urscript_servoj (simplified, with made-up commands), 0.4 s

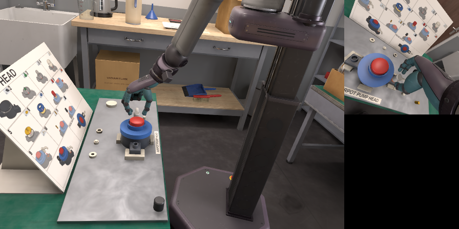R joints -69 81 -27 109 7 -31 51, 410 249 87, 0 0 -100, 98 22 0, 33, tips 15 23 125, 24 71 126, 6 70 125, -10 40 65, -22 40 58. Torso joints 883. Camera 199 975 512, 11 -87 -49, -97 -19 12
servoj([-1.2061, 1.4135, -0.4776, 1.9013, 0.1157, -0.5412, 0.8885])
rq_move(168)
set_thumb([0.015, 0.023, 0.125])
set_index([0.024, 0.071, 0.126])
set_middle([0.006, 0.070, 0.125])
set_ring([-0.010, 0.040, 0.065])
set_little([-0.022, 0.040, 0.058])
set_torso([0.883])

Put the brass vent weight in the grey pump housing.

servoj([-1.2048, 1.3908, -0.4809, 1.9173, 0.1057, -0.5372, 0.8860])
rq_move(174)
set_thumb([0.015, 0.025, 0.125])
set_index([0.024, 0.068, 0.126])
set_middle([0.006, 0.068, 0.125])
set_little([-0.021, 0.039, 0.060])
